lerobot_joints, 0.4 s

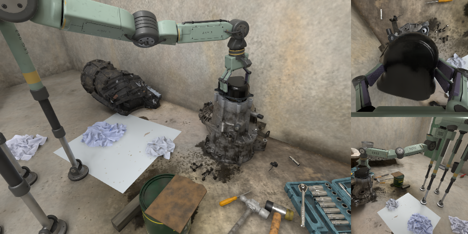R joints -32 69 55 34 -49 -84 -101, 915 216 386, 10 3 -99, -96 -26 -11, 112. Torso joints 350. Camera 572 -581 747, 6 85 -53, 99 -10 -5
{"j1.pos": -31.7, "j2.pos": 68.6, "j3.pos": 55.2, "j4.pos": 33.9, "j5.pos": -48.9, "j6.pos": -83.7, "j7.pos": -100.7, "grip.pos": 94, "t1.pos": 349.9}

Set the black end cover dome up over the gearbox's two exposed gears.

{"j1.pos": -30.6, "j2.pos": 68.1, "j3.pos": 54.9, "j4.pos": 31.3, "j5.pos": -48.4, "j6.pos": -81.5, "j7.pos": -99.8, "grip.pos": 85, "t1.pos": 350.0}
